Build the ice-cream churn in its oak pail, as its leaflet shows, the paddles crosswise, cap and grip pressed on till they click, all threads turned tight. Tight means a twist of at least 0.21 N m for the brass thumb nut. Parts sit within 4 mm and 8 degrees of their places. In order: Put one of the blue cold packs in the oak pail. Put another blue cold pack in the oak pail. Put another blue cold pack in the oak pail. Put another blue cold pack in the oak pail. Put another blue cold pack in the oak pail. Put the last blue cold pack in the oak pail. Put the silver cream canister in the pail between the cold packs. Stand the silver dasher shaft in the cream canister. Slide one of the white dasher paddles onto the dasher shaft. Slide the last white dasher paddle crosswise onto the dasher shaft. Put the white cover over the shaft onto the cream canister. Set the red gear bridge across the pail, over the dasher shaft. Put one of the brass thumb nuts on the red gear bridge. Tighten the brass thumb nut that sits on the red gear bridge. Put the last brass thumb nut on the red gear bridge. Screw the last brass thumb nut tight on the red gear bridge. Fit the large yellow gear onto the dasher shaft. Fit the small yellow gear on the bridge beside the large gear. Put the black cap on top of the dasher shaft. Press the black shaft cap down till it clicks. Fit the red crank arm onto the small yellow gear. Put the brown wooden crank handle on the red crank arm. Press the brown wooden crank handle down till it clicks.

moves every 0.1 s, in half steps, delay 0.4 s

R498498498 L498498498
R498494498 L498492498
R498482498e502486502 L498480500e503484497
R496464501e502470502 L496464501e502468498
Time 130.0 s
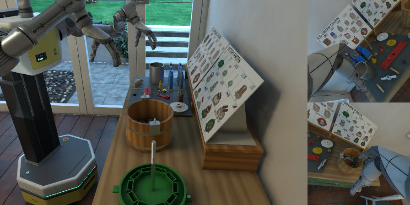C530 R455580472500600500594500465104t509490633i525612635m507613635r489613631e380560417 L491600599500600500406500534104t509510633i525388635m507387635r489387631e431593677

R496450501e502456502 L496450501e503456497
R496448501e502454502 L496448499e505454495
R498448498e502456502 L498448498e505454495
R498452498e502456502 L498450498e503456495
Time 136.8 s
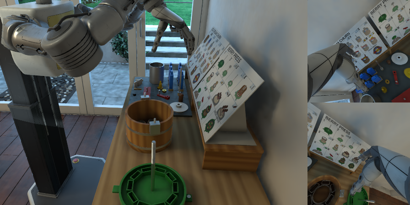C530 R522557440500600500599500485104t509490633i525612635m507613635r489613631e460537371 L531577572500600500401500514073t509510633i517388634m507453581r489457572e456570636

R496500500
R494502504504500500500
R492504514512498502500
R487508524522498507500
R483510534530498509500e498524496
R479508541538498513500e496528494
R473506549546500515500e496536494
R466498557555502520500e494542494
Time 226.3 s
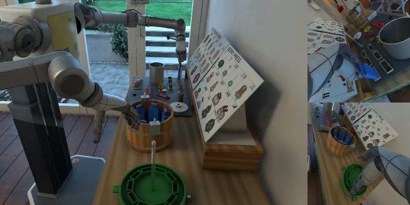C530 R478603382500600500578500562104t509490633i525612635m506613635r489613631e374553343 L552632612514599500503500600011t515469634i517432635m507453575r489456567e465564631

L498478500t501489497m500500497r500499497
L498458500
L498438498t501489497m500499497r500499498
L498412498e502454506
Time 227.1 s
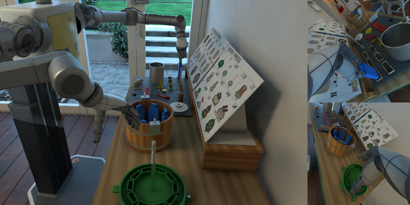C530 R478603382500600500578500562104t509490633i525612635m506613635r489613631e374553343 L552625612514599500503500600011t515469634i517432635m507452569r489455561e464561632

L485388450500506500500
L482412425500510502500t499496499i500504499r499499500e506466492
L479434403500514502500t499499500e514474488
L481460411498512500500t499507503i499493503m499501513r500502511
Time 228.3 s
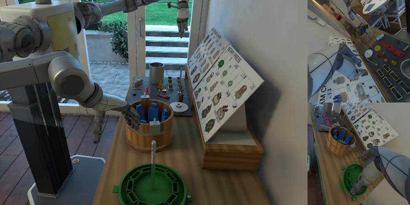C530 R478603382500600500578500562104t509490633i525612635m506613635r489613631e374553343 L547579589514599498514500599001t516462634i517438635m507453580r489456571e464541633

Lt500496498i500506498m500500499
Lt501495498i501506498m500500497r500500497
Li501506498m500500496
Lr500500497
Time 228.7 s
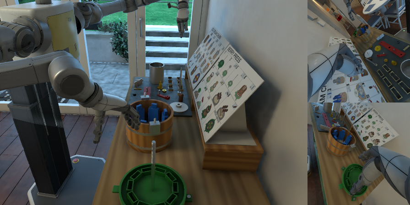C530 R478603382500600500578500562104t509490633i525612635m506613635r489613631e374553343 L547579589514599498514500599000t517457635i518443636m506453580r489456571e464541633

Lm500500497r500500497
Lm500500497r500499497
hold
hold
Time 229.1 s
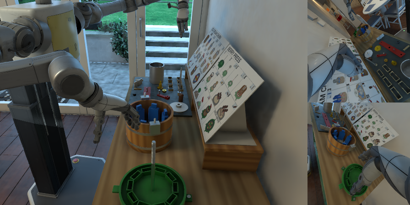C530 R478603382500600500578500562104t509490633i525612635m506613635r489613631e374553343 L547579590514599498514500599000t517457634i518444636m506453578r489456569e464541633

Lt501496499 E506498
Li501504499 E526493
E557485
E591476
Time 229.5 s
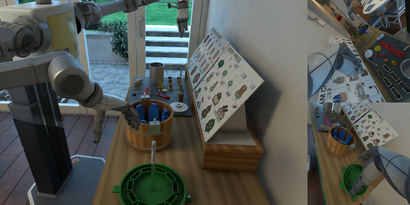C530 R478603382500600500578500562104t509490633i525612635m506613635r489613631e374553343 L547579590514599498514500599000t517457634i518444636m506453574r489455566e464541633

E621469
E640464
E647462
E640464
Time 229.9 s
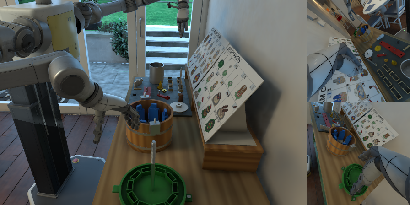C530 R478603382500600500578500562104t509490633i525612635m506613635r489613631e374553343 L547579590514599498514500599000t517457634i519444636m506453574r489455566e464541633

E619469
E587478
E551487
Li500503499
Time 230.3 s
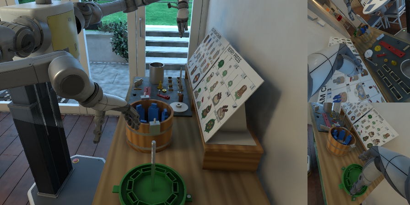C530 R478603382500600500578500562104t509490633i525612635m506613635r489613631e374553343 L547579590514599498514500599000t517457634i519445636m506453574r489455566e464541633

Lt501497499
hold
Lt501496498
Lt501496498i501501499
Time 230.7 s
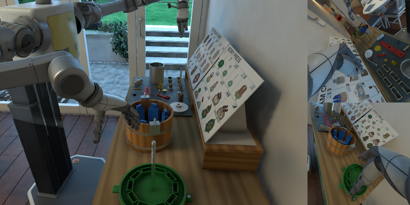C530 R478603382500600500578500562104t509490633i525612635m506613635r489613631e374553343 L547579590514599498514500599000t517457634i519445636m506453574r489455566e464541633

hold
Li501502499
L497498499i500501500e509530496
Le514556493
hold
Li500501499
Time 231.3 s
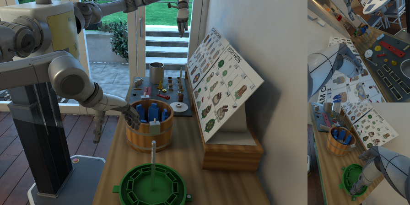C530 R478603382500600500578500562104t509490633i525612635m506613635r489613631e374553343 L547579590514599498514500599000t517459634i519446635m506453574r489455566e464541633

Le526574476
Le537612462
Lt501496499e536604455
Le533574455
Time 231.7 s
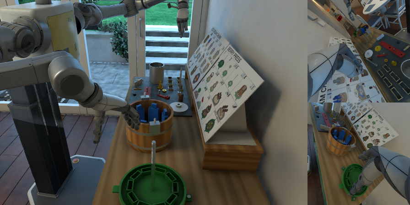C530 R478603382500600500578500562104t509490633i525612635m506613635r489613631e374553343 L547579589514599498514500599000t517458634i519445636m506453574r489455566e465548633

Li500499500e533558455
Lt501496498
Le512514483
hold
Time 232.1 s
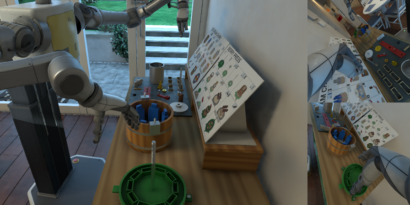C530 R478603382500600500578500562104t509490633i525612635m506613635r489613631e374553343 L547579589514599497514501599000t517459634i519447635m506453574r489455565e470564627

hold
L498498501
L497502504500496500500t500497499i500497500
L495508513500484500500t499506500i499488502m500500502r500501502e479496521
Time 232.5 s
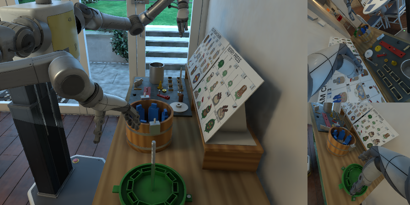C530 R478603382500600500578500562104t509490633i525612635m506613635r489613631e374553343 L547579589514599498513500599000t517459634i519447635m506453574r489455565e474572622

L494518523501470502500t497517500i498476502m500500505r500501505e458490541
L491526536501456502500t497521500i498472501m500500506r500501505e441482556
L491532545499446503500t497516500i498479499r500500504e431494554
L491536549498440501500t499507500i499490499e433512544
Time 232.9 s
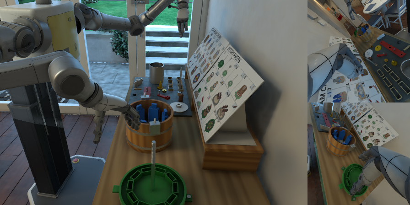C530 R478603382500600500578500562104t509490633i525612635m506613635r489613631e374553343 L547579590514599498511500599000t517460633i519447635m506453574r489455566e474573621

L491540549498438501500t500501500r500500501e441534529
L493540548498436501500t500499500i499501499e444542521
L493540548497436504500t500498500
L491538549499436503500
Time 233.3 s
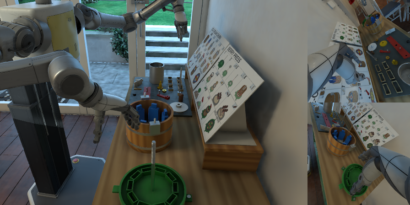C530 R477603382500600500578500562104t509490633i525612635m506613635r489613631e374553343 L546585598511599503478500598027t514479634i517419636m507453580r489456571e462570632

L491538549498438501500i500501500
L491538549498438501500
L491540549498438501500
L491540549498436501500t500499500
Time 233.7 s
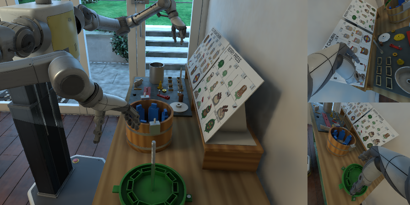C530 R478603382500600500578500562104t509490633i525612635m506613635r489613631e374553343 L545594608507600506437500578027t514479634i516419636m507453580r489456572e450577637

L491540549498436501500
L491540549498438501500e480538492
L491540549498438501500
L491540549497436499500
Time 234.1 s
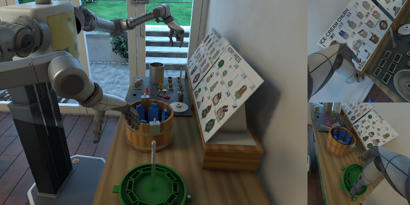C530 R477603382500600500578500562104t509490633i525612635m506613635r489613631e374553343 L543602619503600506409500542026t514478634i516420636m507453580r489456572e440582640

L493540548499436498500
L491540549500436500500
L491540549498436501500
L491540549497438499500
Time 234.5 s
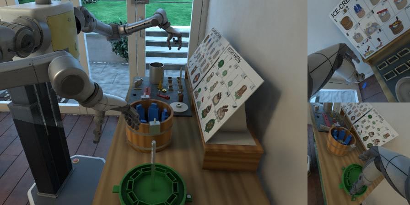C530 R477603382500600500578500562104t509490633i525612635m506613635r489613631e374553343 L541611629500600504400500497025t514478634i516420636m507453580r489456572e434589639

L491540549500440500500
L493536544500444500500
L494530537500452500500
L495522525500464500500
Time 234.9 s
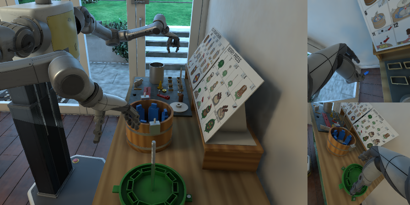C530 R477603382500600500578500562104t509490633i525612635m506613635r489613631e374553343 L540619639500600501412500453025t514478634i516420636m507453580r489456572e434596636

L495514516500476500500
hold
L498500501
hold
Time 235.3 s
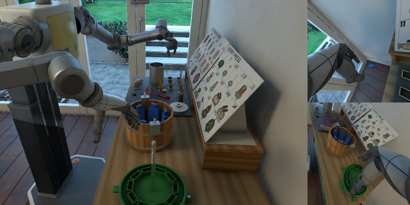C530 R478603382500600500578500562104t509490633i525612635m506613635r489613631e374553343 L539626648500600500435500424025t514478634i516420636m507453580r489456572e437602631

hold
B500501500
B498505498
B496511495
B493518492
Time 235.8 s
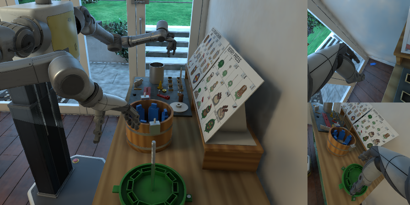C530 R477603382500600500578500562104t509490633i525612635m506613635r489613631e374553343 L538628650500600500441500419025t514478634i516420636m507453580r489456572e438603630

B490525489
B488532486
B486538483
B484544480
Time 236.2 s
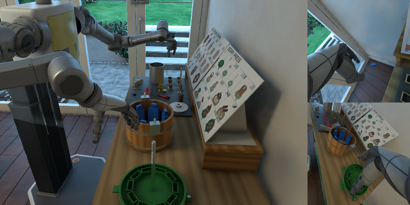C530 R477603383500600500579500562104t509490633i525612635m506613635r489613631e373553345 L539628650500600500441500420025t514478634i516420636m507453580r489456572e438603632

B481549478
B480554476
B479558474
L498500504 B478562472
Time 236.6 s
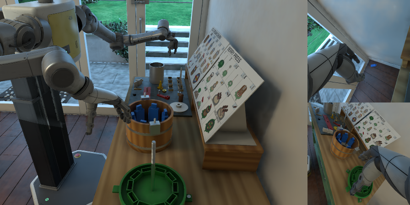C530 R469603393500600500581500559104t509490633i525612635m506613635r489613631e364553359 L542628657500600500437500422025t514478634i516420636m507453580r489456572e441603642

B476565471
B475568470
B475570469
B475570469
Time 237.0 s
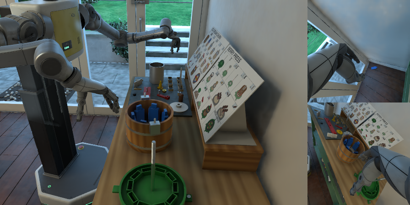C530 R456603410500600500585500553104t509490633i525612635m506613635r489613631e350553383 L548627669500600500432500427025t514478634i516420636m507453580r489456572e446603661

B474570469
B474571469
B475570469
B476568470
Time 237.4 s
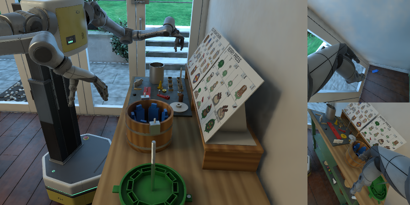C530 R443603433500600500589500545104t509490633i525612635m506613635r489613631e334553415 L556628683500600500426500433025t514478634i516420636m507453580r489456572e454603684

B476565471
B477562472
B479559474
B480555476
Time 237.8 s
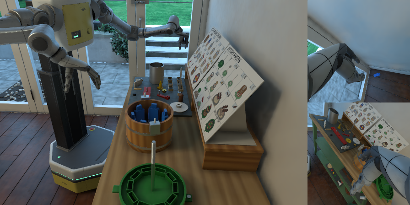C530 R431603458500600500593500537104t509490633i525612635m506613635r489613631e321553450 L566628697500600500420500440025t514478634i516420636m507453580r489456572e465603707

B482549478
B484544480
B486538483
B488532486
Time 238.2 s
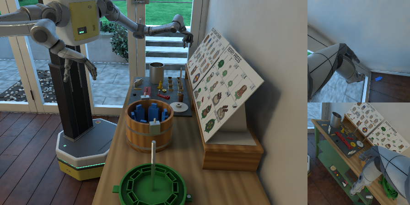C530 R422603482500600500596500529104t509490633i525612635m506613635r489613631e312553483 L577628708500600500416500446025t514478634i516420636m507453580r489456572e476603727

B490526488
B492519491
B495512494
B498506498
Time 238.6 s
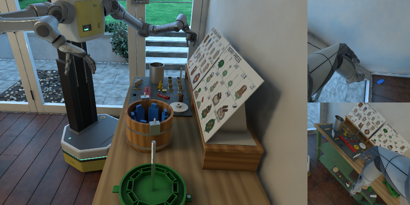C530 R417603499500600500597500524104t509490633i525612635m506613635r489613631e307553506 L585628716500600500413500451025t514478634i516420636m507453580r489456572e485603740

hold
hold
hold
hold
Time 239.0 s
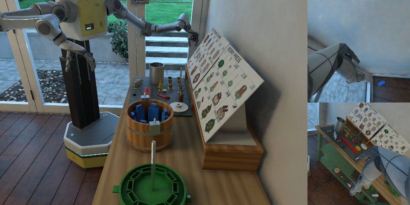C530 R415602507500600500598500521104t509490633i525612635m506613635r489613631e305553517 L589628720500600500411500454025t514478634i516420636m507453580r489456572e490603746

hold
hold
hold
hold
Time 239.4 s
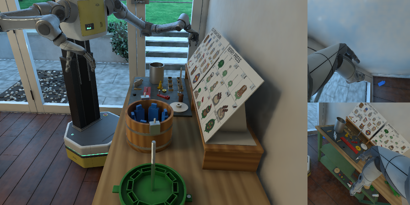C530 R415603507500600500598500521104t509490633i525612635m506613635r489613631e305553518 L589628719500600500411500454025t514478634i516420636m507453580r489456572e490603747

R497500500
R496504502 L497504500
R496510502e501512498 L499510502e501512498
R499518502e504520498 L499518502e501522498
R499524502e504528498 L499524502e503528500
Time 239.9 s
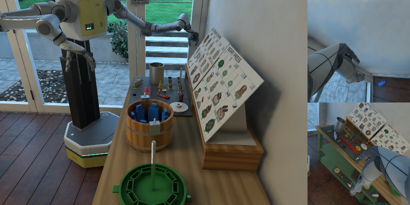C530 R415603507500600500598500521104t509490633i525612635m506613635r489613631e305553518 L589628720500600500411500454025t514478634i516420636m507453580r489456572e490603747

R497530500e502532497 L497530500e501532498
R497536500e501538498 L497536500e501538498
R497542500e504542498 L497542500e501542498
R499548502e504546498 L499548502e500546497
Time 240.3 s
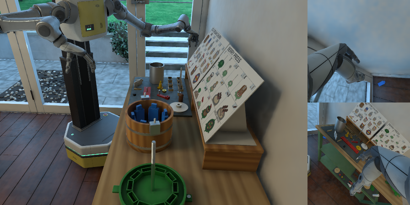C530 R415605507500600500598500521104t509490633i525612635m506613635r489613631e305555518 L589630720500600500411500454025t514478634i516420636m507453580r489456572e490606747

R499552502e501546498 L499550502e500548497
R497548500e501546498 L499546502e500546497
R497542500e501544498 L497542500e501544498
R497540500e501544498 L497542500e501544498
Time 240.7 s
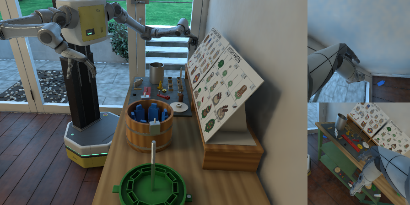C530 R415613507500600500598500521104t509490633i525612635m506613635r489613631e305563518 L589638720500600500411500454025t514478634i516420636m507453580r489456572e490613747

R497542500e501544498 L497542500e502544497
R499542502e501544498 L499542502e502544497
R499542502e501544498 L499540502e502542497
R497540500e501542498 L499540502e501542498
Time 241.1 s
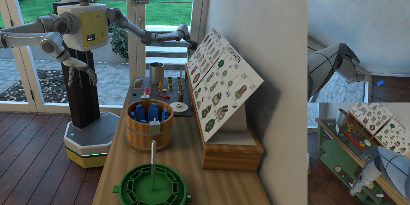C530 R415622507500600500598500521104t509490633i525612635m506613635r489613631e305573518 L589647720500600500411500454025t514478634i516420636m507453580r489456572e489623746

R497538500e501540498 L497538500e503540500
R497540500e501542498 L497540500e501542498
R499542502e501542498 L500540500e502542497
R499540502e501542498 L500540500e502542497
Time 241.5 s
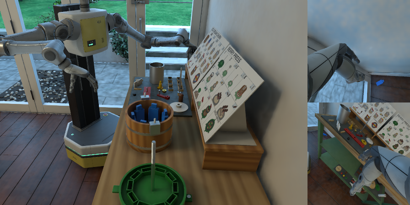C530 R415633507500600500598500521104t509490633i525612635m506613635r489613631e305582518 L589658720500600500411500454025t514478634i516420636m507453580r489456572e489632746

R499538502e501540498 L497538500e503542500
R497542500e501544498 L497542500e501544498
R496544502e501544498 L499542502e501544498
R497544500e501546498 L500544500e502544497
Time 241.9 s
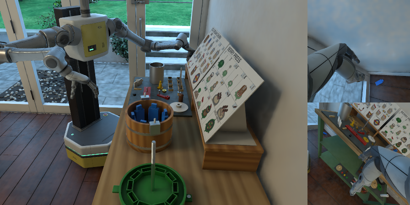C530 R415642507500600500598500521104t509490633i525612635m506613635r489613631e305591518 L589667720500600500411500454025t514478634i516420636m507453580r489456572e489641746

R499542502e501544498 L499542502e501544498
R499540502e501542498 L497540500e501544498
R497542500e501544498 L497542500e501544498
R497542500e501544498 L499542502e501544498
